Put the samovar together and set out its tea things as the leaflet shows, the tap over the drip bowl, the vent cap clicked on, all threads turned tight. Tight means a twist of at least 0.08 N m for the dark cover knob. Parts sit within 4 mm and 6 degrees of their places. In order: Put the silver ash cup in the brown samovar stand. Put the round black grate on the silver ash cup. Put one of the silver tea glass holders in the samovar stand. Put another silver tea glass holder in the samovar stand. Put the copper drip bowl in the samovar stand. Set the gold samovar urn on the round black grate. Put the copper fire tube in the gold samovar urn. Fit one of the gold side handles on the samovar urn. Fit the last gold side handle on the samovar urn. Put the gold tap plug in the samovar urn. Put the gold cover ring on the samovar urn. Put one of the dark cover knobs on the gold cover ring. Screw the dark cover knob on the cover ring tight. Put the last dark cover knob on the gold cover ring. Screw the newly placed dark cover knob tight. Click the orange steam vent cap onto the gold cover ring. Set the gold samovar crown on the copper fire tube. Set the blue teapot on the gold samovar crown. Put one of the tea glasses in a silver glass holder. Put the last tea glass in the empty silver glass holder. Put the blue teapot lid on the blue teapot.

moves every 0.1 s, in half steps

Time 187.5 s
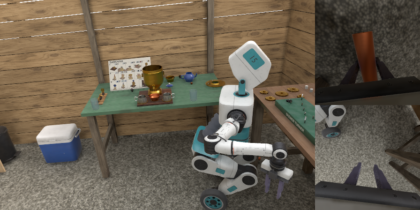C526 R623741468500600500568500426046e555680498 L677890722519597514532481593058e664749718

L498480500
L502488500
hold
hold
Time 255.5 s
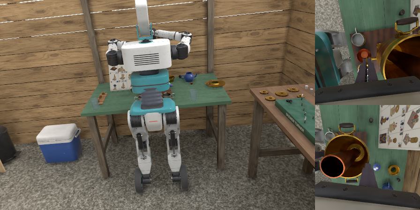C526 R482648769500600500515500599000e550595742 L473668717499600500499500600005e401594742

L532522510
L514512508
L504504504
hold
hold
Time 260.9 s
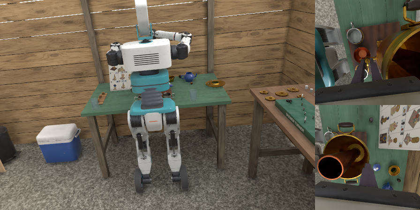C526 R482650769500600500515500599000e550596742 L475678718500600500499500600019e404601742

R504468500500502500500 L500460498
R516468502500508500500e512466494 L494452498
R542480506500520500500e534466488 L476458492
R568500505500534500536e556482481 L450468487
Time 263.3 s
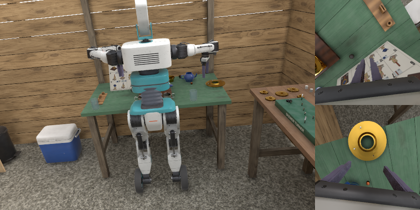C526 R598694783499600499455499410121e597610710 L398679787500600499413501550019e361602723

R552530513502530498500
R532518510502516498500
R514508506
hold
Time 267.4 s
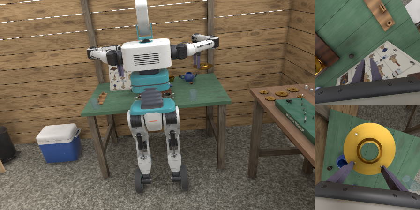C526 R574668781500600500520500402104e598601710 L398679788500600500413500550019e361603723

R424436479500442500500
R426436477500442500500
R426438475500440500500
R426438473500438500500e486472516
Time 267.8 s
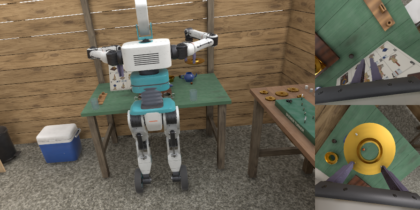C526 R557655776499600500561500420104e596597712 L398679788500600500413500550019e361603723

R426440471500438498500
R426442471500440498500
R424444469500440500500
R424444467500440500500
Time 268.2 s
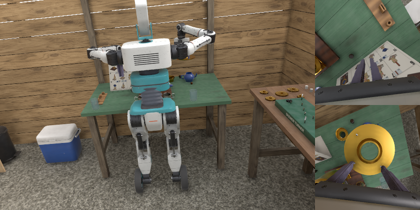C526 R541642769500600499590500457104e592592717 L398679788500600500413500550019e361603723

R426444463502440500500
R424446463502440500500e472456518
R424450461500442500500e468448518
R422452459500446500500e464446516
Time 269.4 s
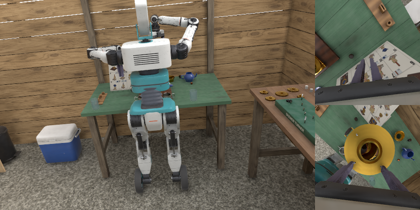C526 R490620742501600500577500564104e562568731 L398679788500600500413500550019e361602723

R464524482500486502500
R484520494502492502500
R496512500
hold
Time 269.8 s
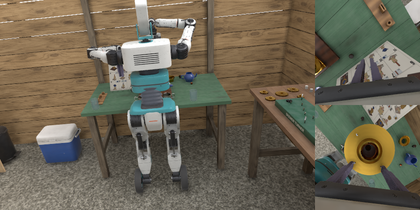C526 R485624739501600500571500570104e558569733 L398679788500600500413500550019e361602723

hold
R500496500
hold
R500496500502500502500
R500498500502500504500
R500500500504500506500
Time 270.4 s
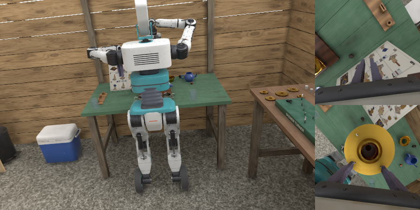C526 R485624739500600500571500570104e559570733 L398679788500600500413500550019e361602723

R500502500506500506500
R500502498506500506500
R500504498
R500506500502500502500
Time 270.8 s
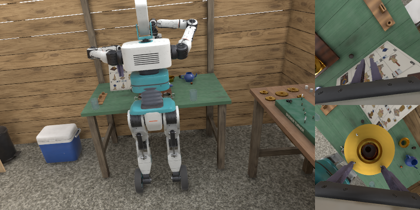C526 R485626739497600503571500570104e561571732 L398679788500600500413500550019e361602723

R498508502
R498508500
R500508500
R500508500
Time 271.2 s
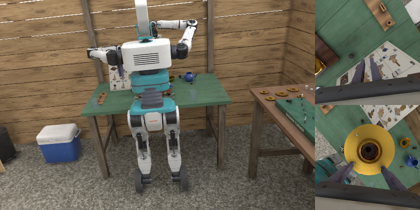C526 R484628739497600503571500570104e561572733 L398679788500600500413500550019e361602723

R500508500
R500508500
R500508500
R500508500
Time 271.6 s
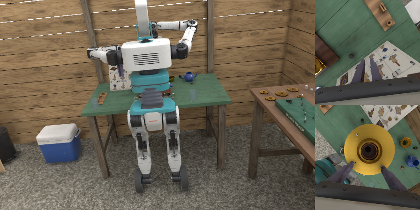C526 R485630739497600503571500570104e561573733 L398679788500600500413500550019e361602723

R498508500
R498508500
R500506500
hold
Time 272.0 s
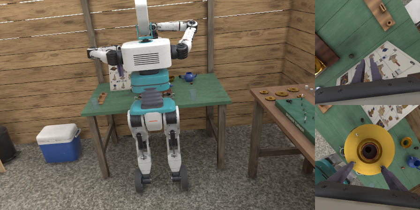C526 R484633739497600503571500570104e561574733 L398679788500600500413500550019e361602723

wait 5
R498496500
hold
hold
hold
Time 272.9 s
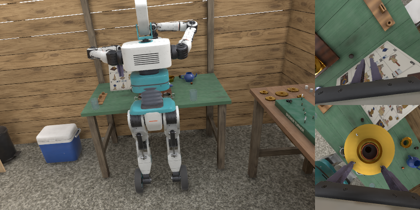C526 R484633739497600503571500570104e561574733 L398679788500600500413500550019e361602723

R500502500
R500510500
R500522500
R500530500
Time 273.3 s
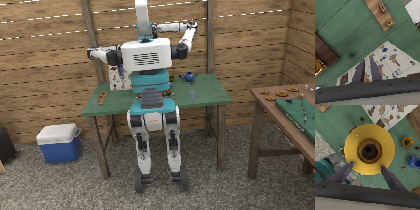C526 R484636739497600503571500570104e561575734 L398679788500600500413500550019e361602723

R500534500
R500536498
R500536500e502510502
R500532500
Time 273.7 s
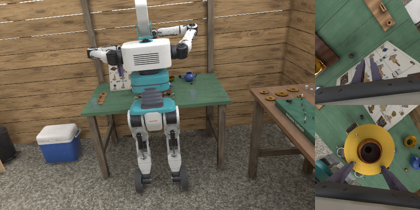C526 R485645739497600503571500570104e562579735 L398679788500600500413500550019e361602723

R500524500
R500516500
R500510500
R498508500
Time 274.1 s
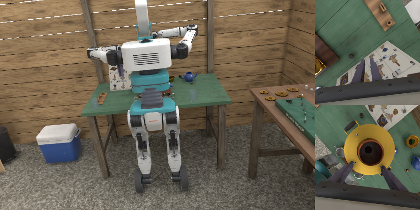C526 R485649739497600503571500570104e562581735 L398679788500600500413500550019e361602723

R498508500
R500508500
R500508500
R500506500
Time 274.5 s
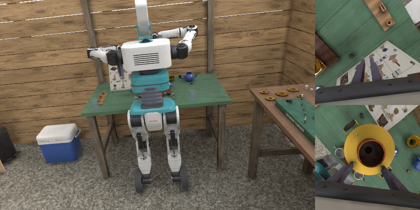C526 R484651739496600504571500570104e562582736 L398679788500600500413500550019e361602723

hold
hold
R500498500
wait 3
R500500500500500500512
hold
hold
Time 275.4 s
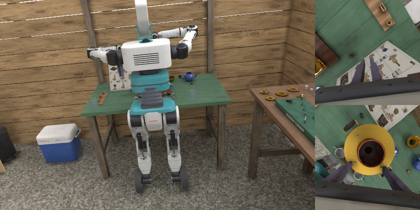C526 R484651739496600504571500570114e562582736 L398679788500600500413500550019e361602723

hold
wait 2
R500488498
R502476498
R506462500
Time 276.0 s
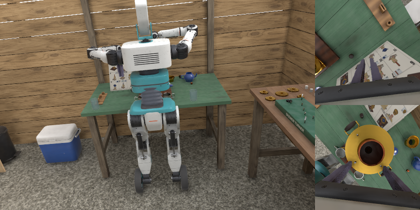C526 R485648739496600504571500570116e562581735 L398679788500600500413500550019e361602723

R512456504500500500488
R534462518
R560476535498500500461
R581496559
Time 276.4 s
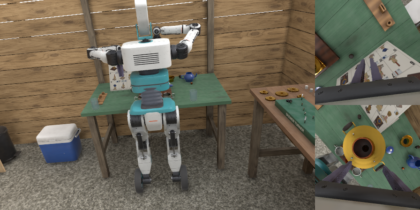C526 R492640743496600503571500570110e569579732 L398679788500600500413500550019e361602723

R589516579500502500460
R585534593504506498461
R577548597508510498475
R567558601512518500500e524528488
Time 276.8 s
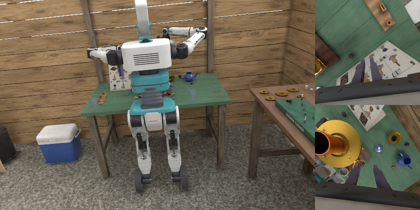C526 R510647762496600505574499567045e580586727 L398679788500600500413500550019e361602723

R559566603516526500500e518528492
R553572605522532502500e510534498
R547576606524536504500e504536502
R543578606524538506500
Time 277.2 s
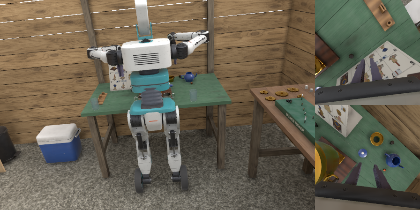C526 R522662785497598519587493548045e583593726 L398679788500600500413500550019e361602723

R541578606526538508500
R539580606526536508500
R537580604526536510500
R535582604526534512500
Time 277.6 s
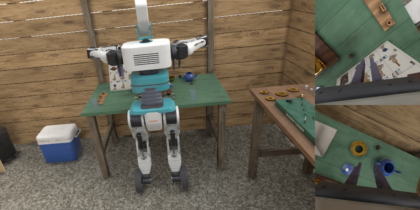C526 R531680807499593536597493521045e581603728 L398679788500600500413500550019e361602723

R533582600524530512500
R529574590520522510500
R523564578516516508500
R515546556510510506500
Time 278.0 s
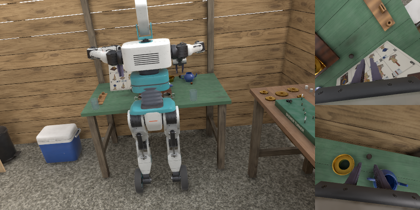C526 R539696826500588547600498503045e573614731 L398679788500600500413500550019e361602723

R504528534
R498510516504502502500
hold
R498500502
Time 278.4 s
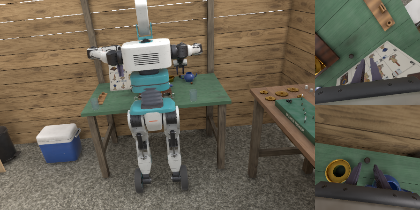C526 R540700831500587549600500500045e570617733 L398679788500600500413500550019e361602723

hold
R498500500
R498500500
R498504506
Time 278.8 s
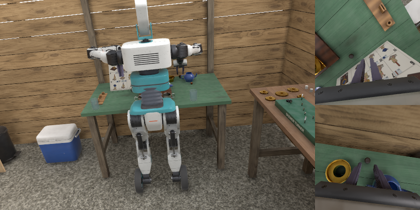C526 R539700831500587550600500500045e570617733 L398679788500600500413500550019e361602723

R496512512
R496524518
R496534522
R498540526
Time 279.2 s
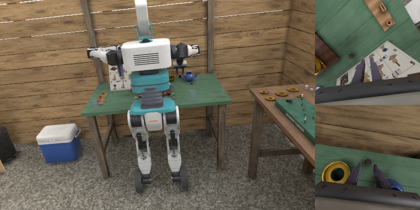C526 R539704834500587550600500500045e564621735 L398679788500600500413500550019e361602723

R500538524
R500530518
R500520512
R500508506
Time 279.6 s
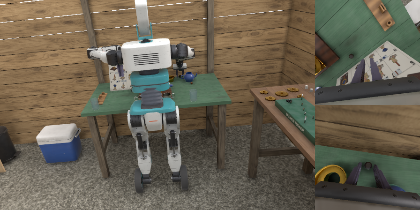C526 R539711838500587549600500500045e555626737 L398679788500600500413500550019e361602723

hold
hold
R500500500500500500476
hold
hold
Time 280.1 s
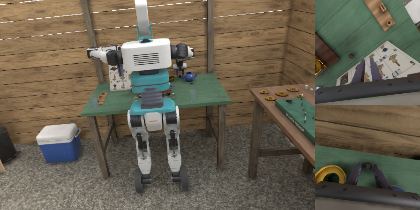C526 R539711839500587550600500500045e554626737 L398679788500600500413500550019e361602723

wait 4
R500500500500500500492
hold
hold
R500486500
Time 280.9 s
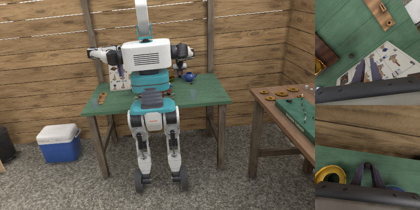C526 R539712839500587550600500500026e554626737 L398679788500600500413500550019e361602723

R500472498
R496462492500494500500
R486458480500486500500
R472448458500470500500e572458479
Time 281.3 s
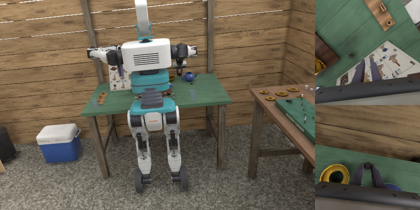C526 R537704836498587550600500505026e562621735 L398679788500600500413500550019e361602723

R457436436500454500500
R445426417498436502500
R437420407498422502500
R435416405498410500500
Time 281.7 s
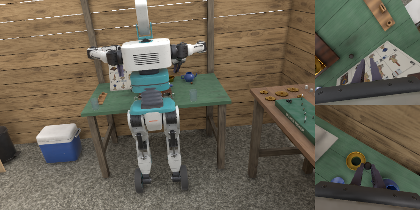C526 R526689820477586545588499548026e580612727 L398679788500600500413500550019e361602723

R435414403498402500500
R439412401498396502500
R441412399496394502500
R443410399498392500500
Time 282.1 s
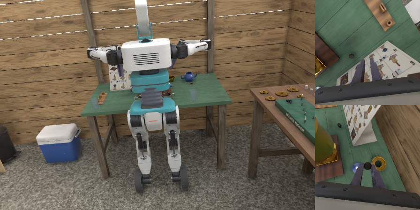C526 R514670798453587516532499595026e585607724 L398679788500600500413500550019e361602723

R447410397498392500500
R451410397498396502500
R453412396498400502500
R453420392498406500500e448464535
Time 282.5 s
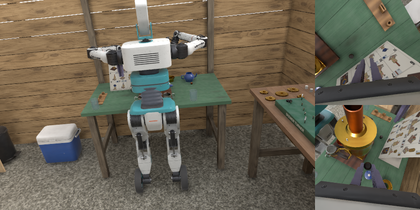C526 R504651776455587479457499590026e578602730 L398679788500600500413500550019e361602723

R453430392498416500500e450462533
R453454398498432500500
R457480410498448500500
R469500434498466500500
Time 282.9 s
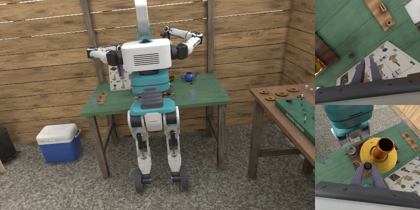C526 R495641754472587460418500557026e570597734 L398679788500600500413500550019e361603723

R480508462498482502500
R490506484498492502500
hold
hold
